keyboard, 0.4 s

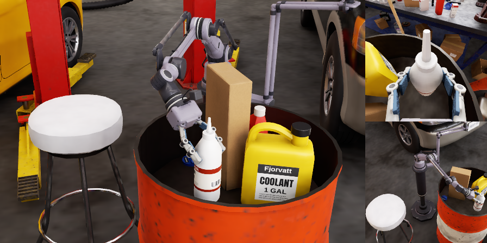R 63 634 1044, 51 59 -62, -77 1 -63, 69. Camera 1672, 0 46 89, 100 0 0

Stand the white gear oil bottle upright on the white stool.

> a47 r52 w61 e8 x10
